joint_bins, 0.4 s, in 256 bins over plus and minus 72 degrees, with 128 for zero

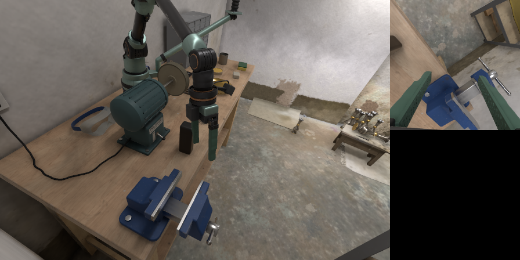R joints -13 32 81 55 96, 518 116 1059, 20 4 -98, 97 11 20, 80. Camera 844 -66 1436, -69 32 -65, 35 93 9

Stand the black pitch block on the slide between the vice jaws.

121 104 161 135 81 255
